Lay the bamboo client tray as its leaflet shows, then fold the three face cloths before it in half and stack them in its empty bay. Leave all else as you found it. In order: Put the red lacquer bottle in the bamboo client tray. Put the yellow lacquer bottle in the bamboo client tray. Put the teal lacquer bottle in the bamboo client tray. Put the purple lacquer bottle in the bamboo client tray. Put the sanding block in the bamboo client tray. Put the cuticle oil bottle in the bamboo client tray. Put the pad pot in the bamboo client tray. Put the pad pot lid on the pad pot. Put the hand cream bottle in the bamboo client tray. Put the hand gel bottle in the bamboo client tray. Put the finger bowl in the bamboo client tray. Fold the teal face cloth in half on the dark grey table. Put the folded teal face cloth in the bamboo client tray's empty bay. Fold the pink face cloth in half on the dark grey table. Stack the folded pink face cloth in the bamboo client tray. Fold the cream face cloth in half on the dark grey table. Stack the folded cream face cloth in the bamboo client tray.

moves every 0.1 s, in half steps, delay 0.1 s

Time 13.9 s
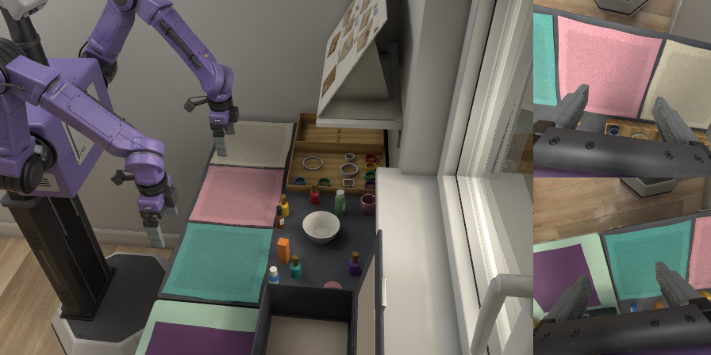C541 R427720456500600500516500599094e360618476 L457729548500600500516500599094e402629592

hold
B502500495
B508500482
B516499465
R502502496 B524499449
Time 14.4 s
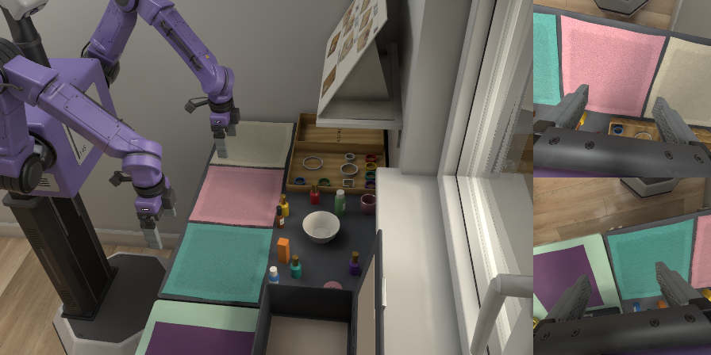C541 R425720453500600500519500598094e360618476 L459729544500600500519500598094e404629591

R502504494 L504502492 B529498440
B532498434
B532498433
B529498438
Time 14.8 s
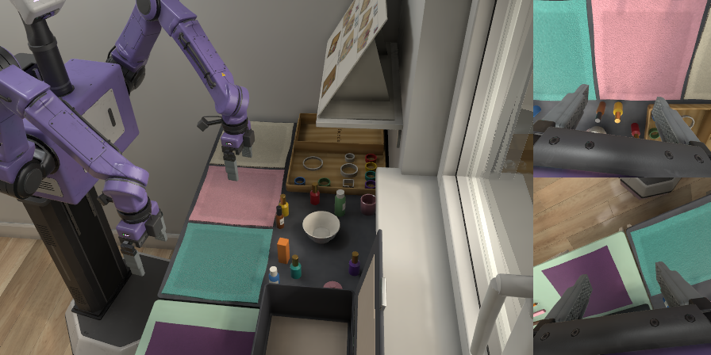C541 R420720434500600500537500593094e359618469 L470729517500600500537500593094e422629575

B524499447
B518499462
B511500478
R500498504 L500498506
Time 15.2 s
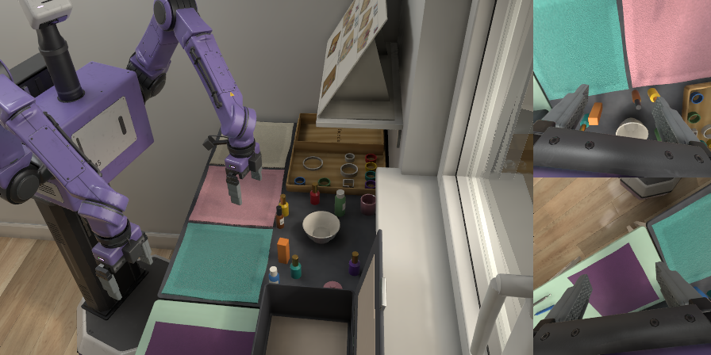C541 R413720420500600500549500587094e357618463 L474729495500600501550500587094e436629558

hold
R500498504
hold
hold
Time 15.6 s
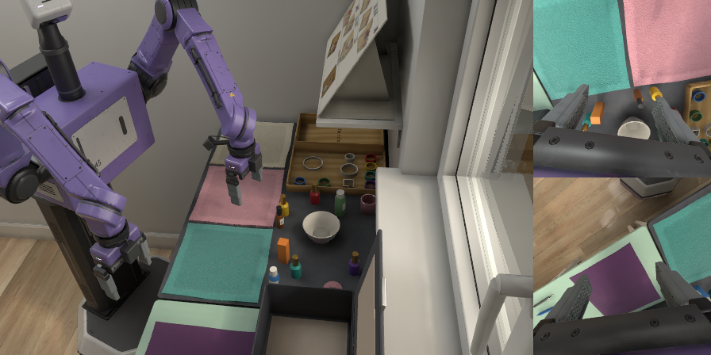C541 R413720421500600500550500587094e358618463 L474729496500600500550500587094e438629556

hold
L502500502500502500500
L508500510502506496500
L519502521504512492500
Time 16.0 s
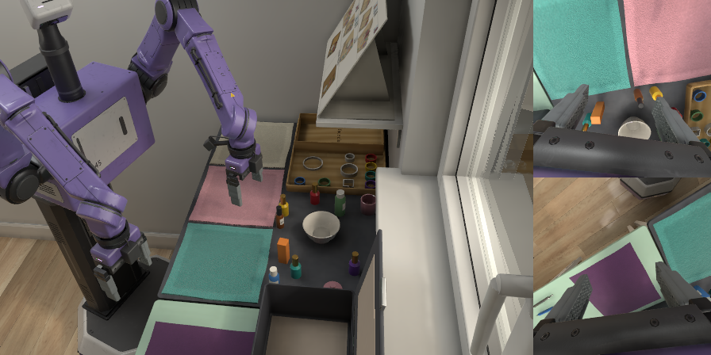C541 R413720420500600500550500587094e358618463 L474729496500600500550500586094e438629556

L530504532509518486500e504498510
L544506542511526483500e507498514
L553504553515534479500e509498518
L563504563519540477500e507498520
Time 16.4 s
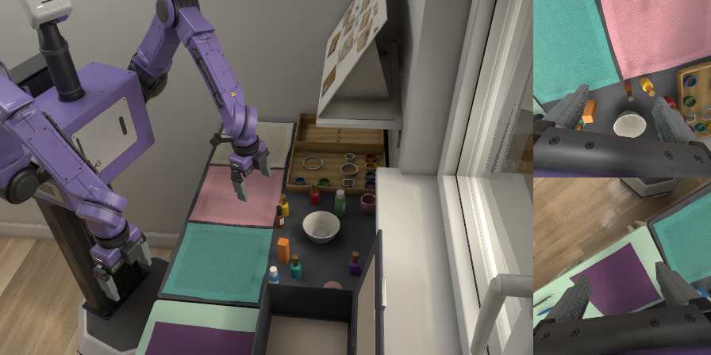C541 R413720420500600500550500587094e358618463 L480730502509599505561491579094e438629558

L573500570523548473500e507498522
L578498574527554471500e509498526
L582494576532562470500e509498528
L582492576538568470500e510498533
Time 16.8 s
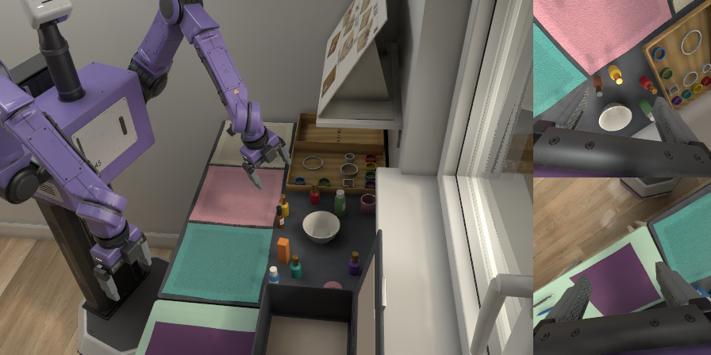C541 R413720420500600500550500587094e358618463 L493730514528595514578469554094e440629562

L583488572542572470500e508498532
L581486566544576470500e508498534
L575484560547580472500e508498536
L568484549549584474500e508500540
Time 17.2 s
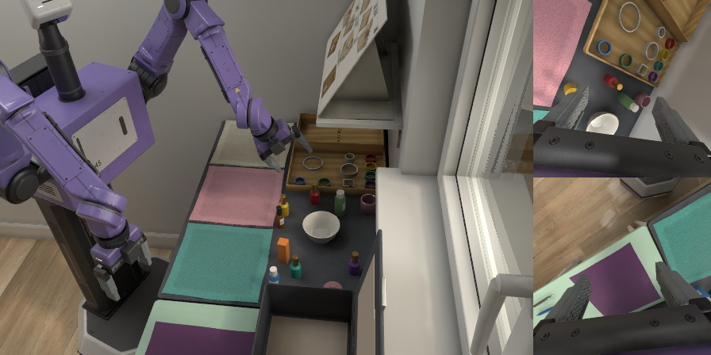C541 R413720420500600500550500587094e358618463 L508728527552584518584447505094e442628569

L558484541553584475500e508502540
L547488528553586477500e508502540
L535490518553584477500e508502538
L524494505553584479500e508504538
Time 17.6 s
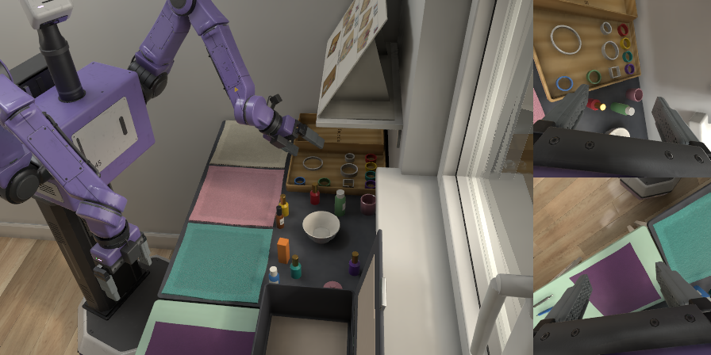C541 R413720420500600500550500587094e358618463 L518726534571570510563444446094e444629576

L512498497551582478500e508506538
L502500490549578478500e506508538
L493502486545574480500
L485506483541570480500
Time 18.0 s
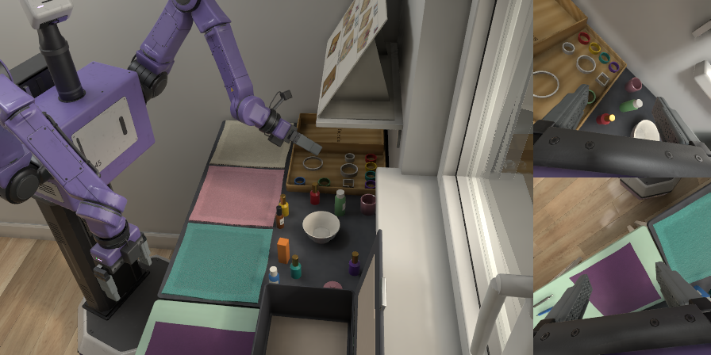C541 R413720420500600500550500587094e358618463 L520726533580559491518462409094e445630583

L479508481537564482500
L475510479533558484500
L475508481529550485500
L475508483525544487500
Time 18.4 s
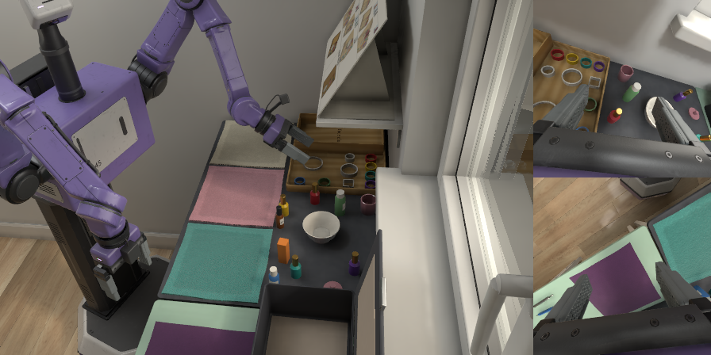C541 R413720420500600500550500587094e358618463 L516727530579555473478485404094e446631589

L475508485521536489500
L481506489514528491500
L486504491508518494500
L492502496504510496500
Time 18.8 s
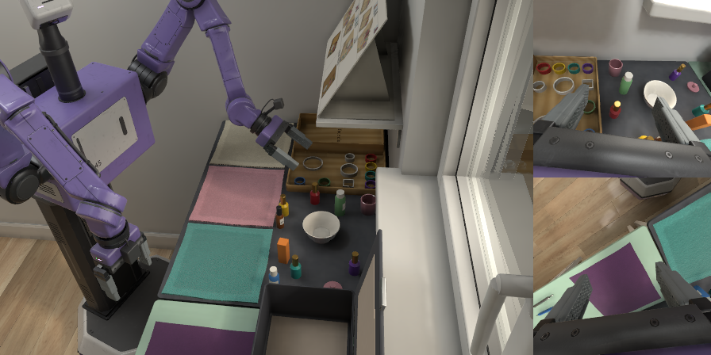C541 R413720420500600500550500587094e358618463 L512728527576553463457498410094e446631591

hold
hold
hold
R500502500 L500502500
R500514500e500514500 L500514500e502516504
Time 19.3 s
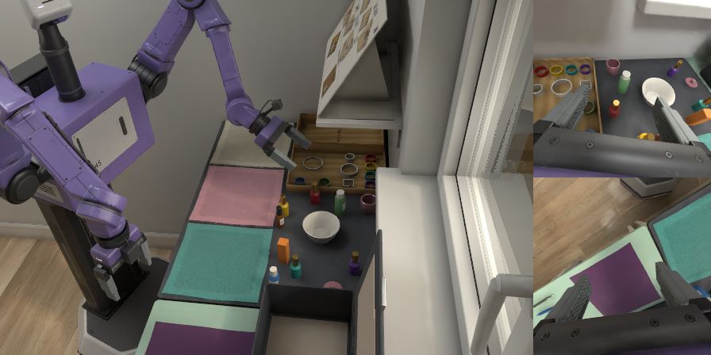C541 R413720420500600500550500587094e358618463 L512729527575553461454500411094e446632592

R500532500e500532500 L500532500e502534504
R500550500e502548498 L500550500e504550502
R500560500e504552496 L500560500e508558500
R500558500e504552496 L500558500e506556500
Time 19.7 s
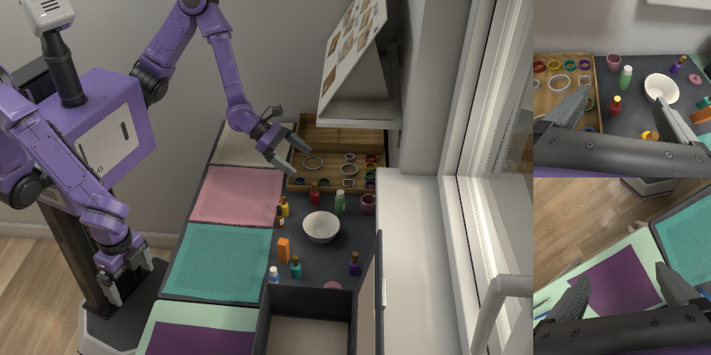C541 R413727420500600500550500587094e358623463 L512735527575553461454500411094e447637593

R500556500e502550498 L500554500e504554500
R500550500e500550500 L500550500e502550500
R498546500e498548502 L500546500e498548500
R500534500e494546506 L500536500e488540501
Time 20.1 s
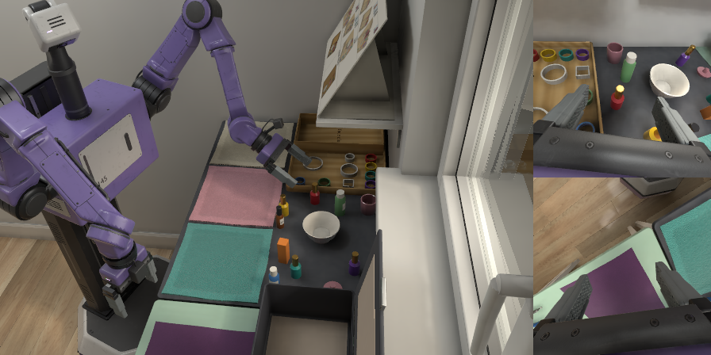C541 R413737420500600500550500587094e358632462 L512745527575553461454500411094e448647593

R500518500 Le488522501
hold
hold
hold
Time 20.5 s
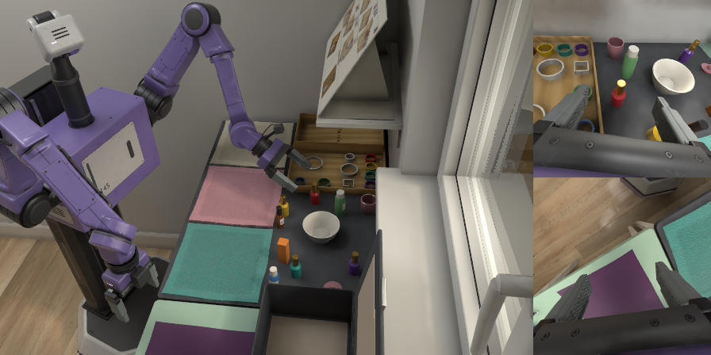C541 R413740420500600500550500587094e357638463 L512748527575553461454500411094e446652593

hold
hold
L512508495500500500497e516514507
L527516487e530528509
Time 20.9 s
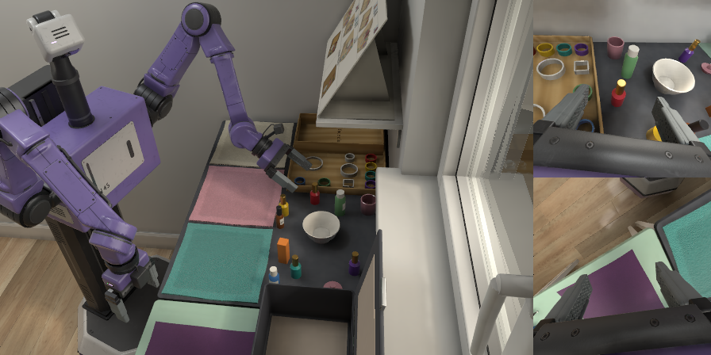C541 R413740420500600500550500587094e358638463 L512748527575553461454500411094e446652593

L537522484500500500497e538534504
L539524484e534530494
L535520486500502500497e527524487
L529516487
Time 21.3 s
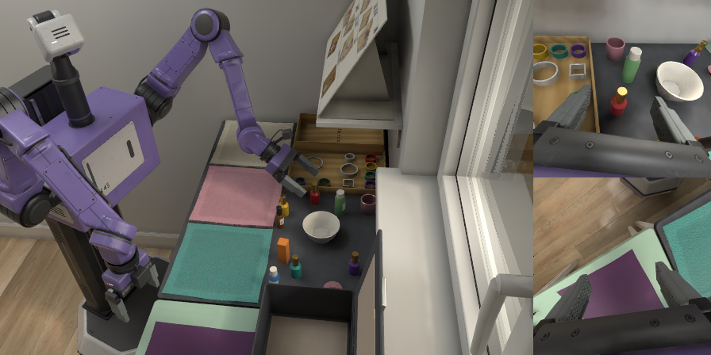C541 R413740420500600500550500587094e358638463 L518752524575553461454500411085e452657593

L523512489500500500497
L519512489
L514508493500500500497
hold
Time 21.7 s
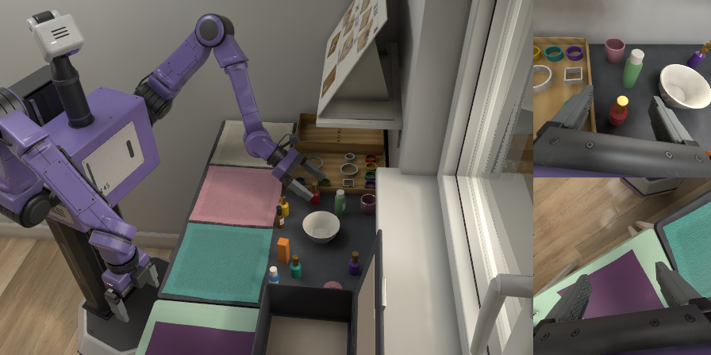C541 R413740420500600500550500587094e357638463 L522755522575553461454500411079e455660590

L502500500500500500497
hold
L498500500500500500497
hold
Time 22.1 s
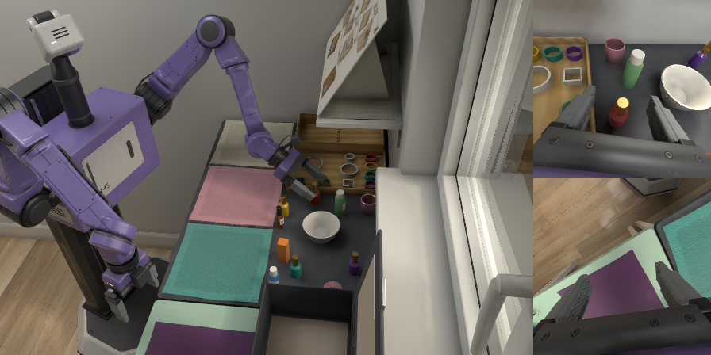C541 R413740420500600500550500587094e358638463 L523755522575553461454500411073e456660590

L500500500500500500497
hold
L500498500500500500497
hold
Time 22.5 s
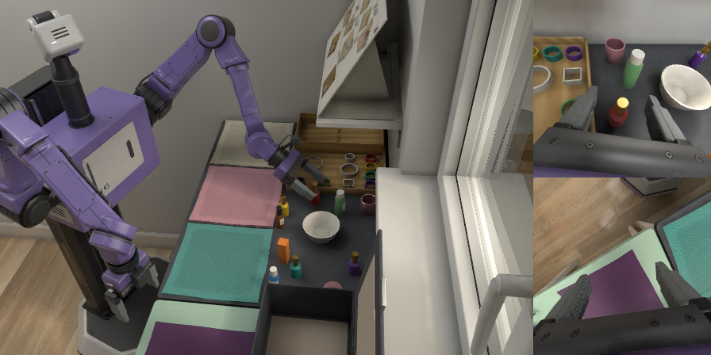C541 R413740420500600500550500587094e358638463 L523755522575553461454500411067e456660590

L500500500500500500497
hold
L500500500500500500497
hold
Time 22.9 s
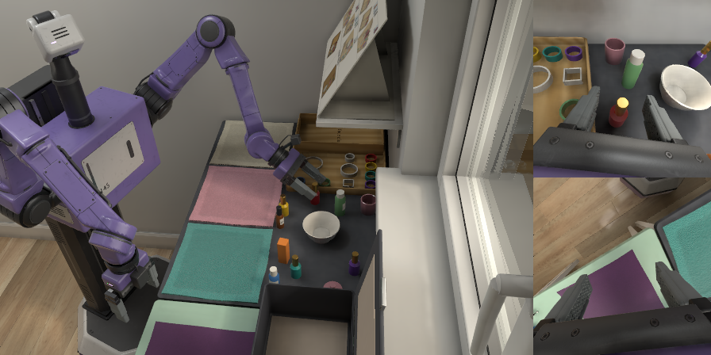C541 R413740420500600500550500587094e358638463 L523755522575553461454500411061e456660590

L500500500500500500497
hold
L500500500500500500497
hold
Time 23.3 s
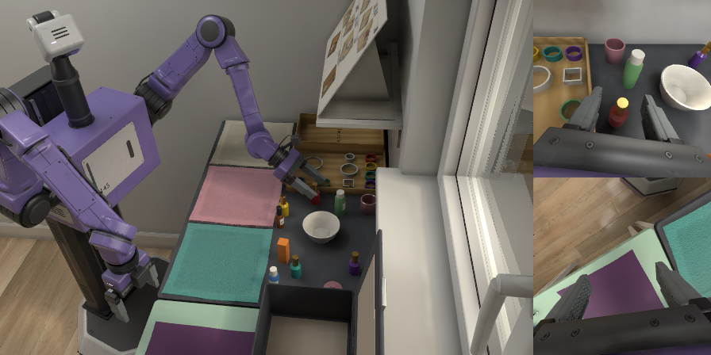C541 R413740420500600500550500587094e358638463 L523755522575553461454500411055e456660590

L498500500500500500497
hold
L500500500500500500497
hold
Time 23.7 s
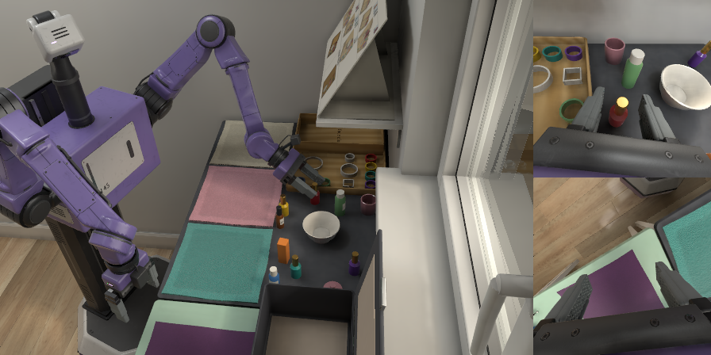C541 R413740420500600500550500587094e358638463 L523755522575553461454500411049e456660590

L500500500500500500497
hold
L500500500500500500497
hold
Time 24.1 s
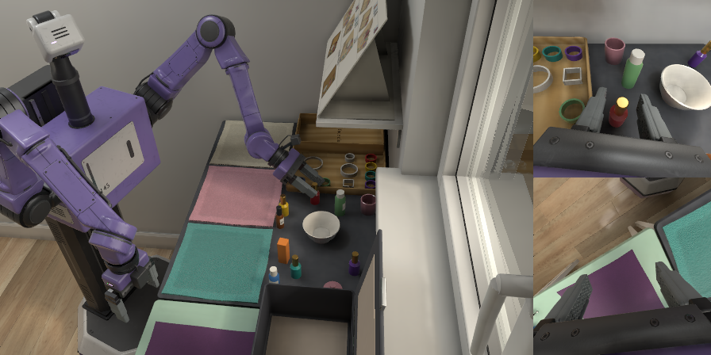C541 R413740420500600500550500587094e358638463 L523755522575553461454500411043e456660590

L500498500500500500497
hold
L500500500500500500497
L500500500
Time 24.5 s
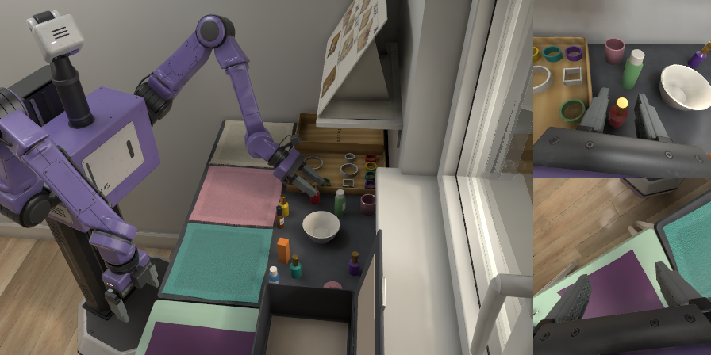C541 R413740420500600500550500587094e358638463 L523755522575553461454500411037e456660590

L500500500500500500497
hold
L500500500500500500497
hold
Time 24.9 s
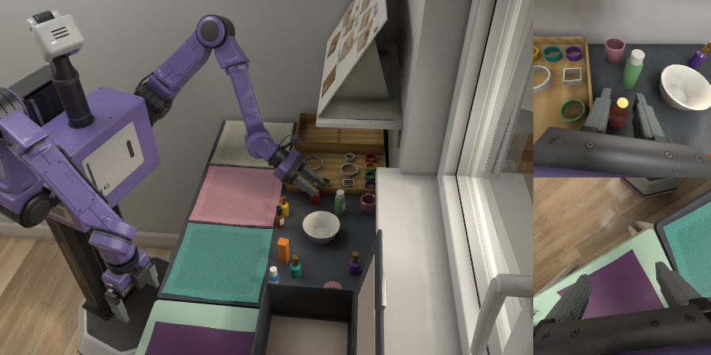C541 R413740420500600500550500587094e358638463 L523755522575553461454500411031e456660590

L500500500500500500497
hold
L500500500500500500497
hold
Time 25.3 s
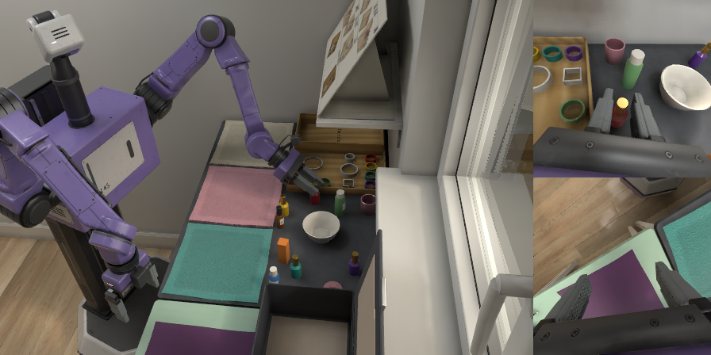C541 R413740420500600500550500587094e358638463 L523755522575553461454500411025e456660589

L500500500500500500497
hold
L498500500500500500497
hold
